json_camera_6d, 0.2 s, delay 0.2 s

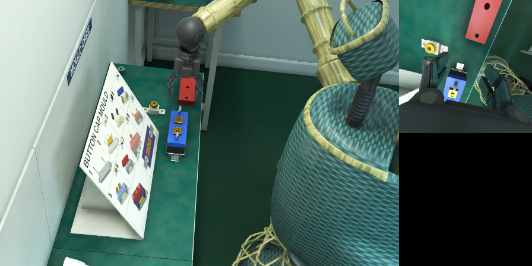R -50 -133 1625, -10 74 67, 99 9 4, 76. Camera 1099, 10 -73 -67
{"arm": {"position": [-0.050, -0.133, 1.625], "rotation": [0.034, -0.669, 0.742, 0.995, 0.094, 0.039], "gripper": 0.076}}

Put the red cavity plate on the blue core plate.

{"arm": {"position": [-0.041, -0.187, 1.709], "rotation": [0.035, -0.675, 0.737, 0.995, 0.093, 0.037], "gripper": 0.076}}
